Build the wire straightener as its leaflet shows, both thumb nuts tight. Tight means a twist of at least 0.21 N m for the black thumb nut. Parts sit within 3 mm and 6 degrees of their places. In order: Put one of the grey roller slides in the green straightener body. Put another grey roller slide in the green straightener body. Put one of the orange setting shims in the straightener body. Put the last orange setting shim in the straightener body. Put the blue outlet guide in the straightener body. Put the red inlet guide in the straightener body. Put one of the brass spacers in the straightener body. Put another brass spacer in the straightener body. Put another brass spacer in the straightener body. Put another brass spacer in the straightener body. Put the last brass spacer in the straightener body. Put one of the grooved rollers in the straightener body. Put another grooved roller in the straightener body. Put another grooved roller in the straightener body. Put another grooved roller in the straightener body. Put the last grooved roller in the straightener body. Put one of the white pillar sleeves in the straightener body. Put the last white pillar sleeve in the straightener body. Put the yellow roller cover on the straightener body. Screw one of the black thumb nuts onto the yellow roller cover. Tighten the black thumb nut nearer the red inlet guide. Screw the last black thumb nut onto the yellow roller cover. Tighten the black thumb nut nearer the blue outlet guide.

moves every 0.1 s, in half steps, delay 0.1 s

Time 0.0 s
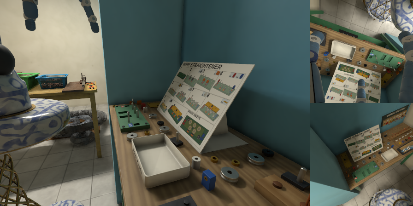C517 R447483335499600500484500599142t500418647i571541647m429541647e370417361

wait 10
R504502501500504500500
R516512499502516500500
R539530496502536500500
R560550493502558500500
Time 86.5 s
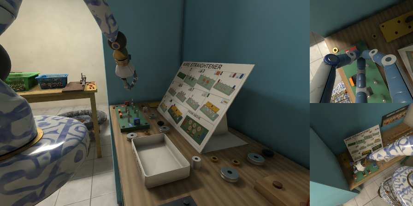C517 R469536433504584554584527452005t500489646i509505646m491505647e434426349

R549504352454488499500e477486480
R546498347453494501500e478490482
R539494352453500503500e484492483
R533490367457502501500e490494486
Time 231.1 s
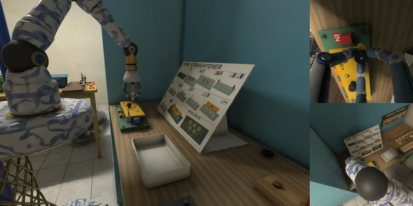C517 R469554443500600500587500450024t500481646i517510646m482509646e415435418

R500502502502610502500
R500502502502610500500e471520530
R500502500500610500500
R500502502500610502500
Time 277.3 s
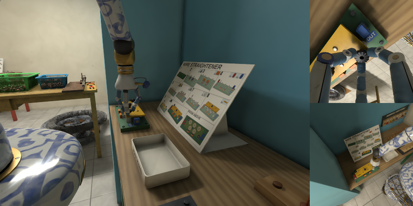C517 R472553392500600505416502446024t500481646i518510646m483510647e458434331

R500506500502546500500i485492492
R500502502500588500500m514491492
R500500502500606502500t500510496
R500500502502610502500
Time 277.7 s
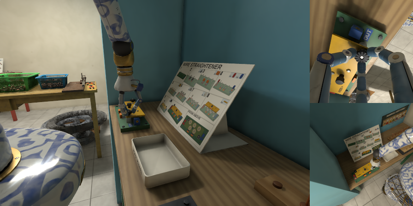C517 R472553392502600504400502499024t500481646i519510646m484510646e453434333

R502500502500610500500i484494493m512491493
R502500502500610500500e459502526
R502502502500610500500
R500500502500610500500
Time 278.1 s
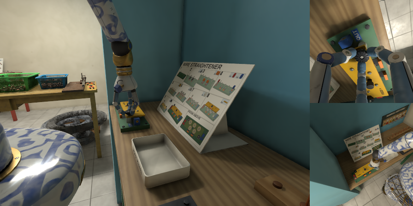C517 R472553392505600501432503574024t500481646i519510646m484510646e445434338

R500500502500610500500
R502502502502610500500
R502502502502610500500
R502502502500610502500
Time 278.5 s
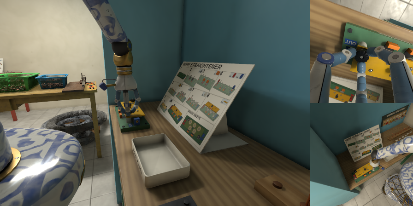C517 R472553392504600497510503599024t500480647i519510646m484510646e440435342

R502502502500610502500
R502502502500610500500e473512520
R500502500500610500500
R500502500500610500500
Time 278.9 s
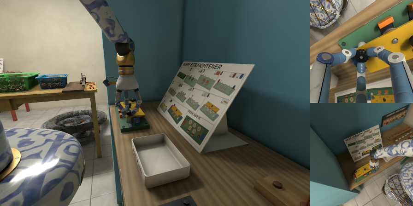C517 R472553392500600494581503558024t500480647i518510646m483509646e435437346

R502502500500610500500
R500502500500610500500
R500502500500610500500
R500502500500610500500e474510514
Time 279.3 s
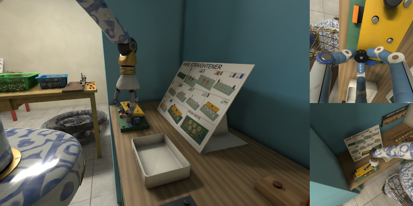C517 R472553392496600496598503478024t500480647i517510646m482509646e431439349

R498502500500610500500
R498502500500610500500
R498502500500608500500
R498502500500610500500e470512513
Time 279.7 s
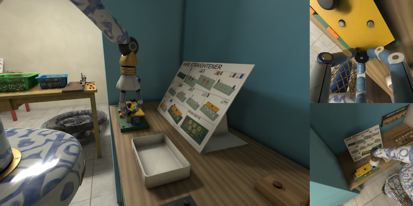C517 R472553392495600500549502413024t500481646i517511646m482510646e425441351

R498502500500610502500
R498502500500602502500t500508497i489494495m510493495
R498502500500562500500t500503499i496498499m503497499
R498502500500520500500t500499500i500501500m499500500
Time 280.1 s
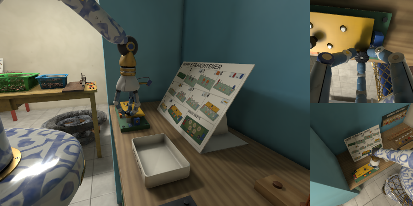C517 R472553392496600504482503402025t500481647i518511647m483510646e420443353

Rt500499500i500501500
Rt500498500i501501500m498501500
R498502500t500498500m498501500
R498500500500500500500t500496500i503502499m496502500
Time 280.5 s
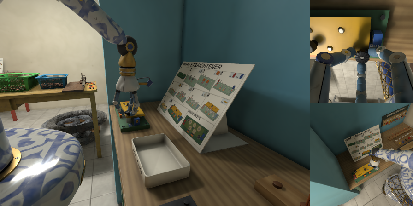C517 R472554392496600504481503402029t500478647i520512647m481511647e420443353

Rm497501500
R500500500
Rt500499500i501500500
R500500500500492500500t500499500i500500501m500501500
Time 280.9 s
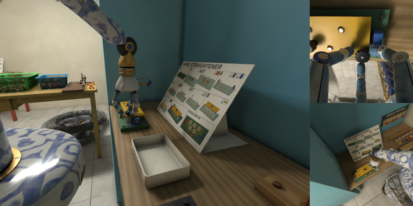C517 R472554392496600504481503402035t500475647i523514646m478512647e420443353

R500500500501452496500
R500500500501410494500
R502498498501394494500e520486487
R502498498501390494500i500499500
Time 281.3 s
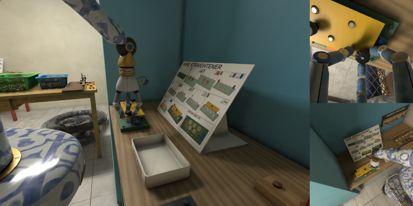C517 R472554392497600502536503407036t500474647i523514647m478513647e423441351

R500498500501388496500
R500498500501388496500
R502498500501390496500
R500500500499390496500
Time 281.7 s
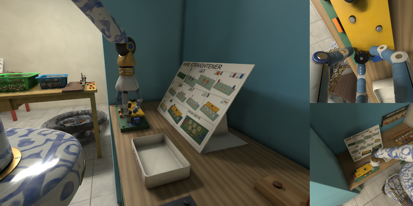C517 R472554392499600501594501467036t500474647i523513647m478513647e429438348

R500500500498390498500e522494489
R500500500498390498500
R500498500500390498500
R500498500500390500500
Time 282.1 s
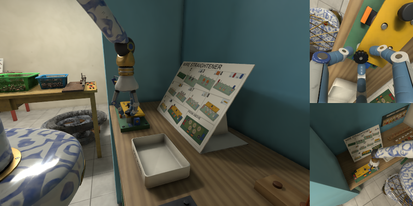C517 R472554392500600500587500549036t500474647i523513647m478513647e435436344

R500500498500390500500
R500500500500388500500
R500498500500388500500
R502498500500390500500e524498490
